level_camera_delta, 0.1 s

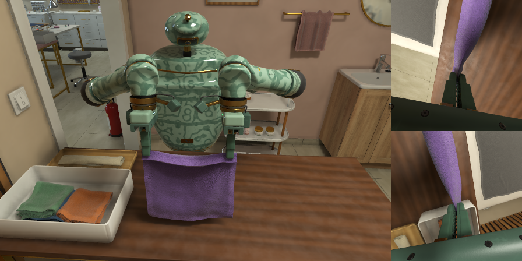R -135 406 574, -1 98 -20, -5 -20 -98, 4. L 92 406 561, -1 98 -20, 5 20 98, 4. Base. Camera 686, 0 51 86, 100 0 0

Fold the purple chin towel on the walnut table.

R500500500500500500497 L500500499500500500498 B500500500
